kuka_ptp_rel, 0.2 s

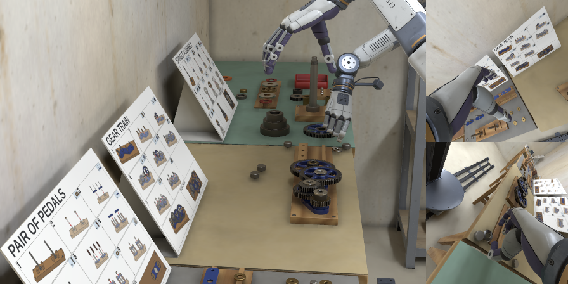R joints 92 95 -123 119 115 -43 -93, 342 -343 38, 22 0 -98, -3 100 -1, 26, tips 16 19 106, 17 76 107, 6 43 75, -10 40 66, -22 39 59. L joints 100 75 -56 119 88 -100 42, 440 337 418, 0 0 -100, -100 0 0, 96, tips 15 12 123, 21 -106 124, 4 -106 125, -13 -107 122, -28 -104 102. Torso joints 710. Base. Camera 415 1651 727, 14 -93 -33, -99 -14 -2

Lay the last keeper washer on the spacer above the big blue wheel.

R: PTP_REL {A1 -1.50, A2 -1.35, A3 -1.15, A4 -0.62, A5 -0.71, A6 2.80, A7 -0.59}
R: GRIP(26.5)
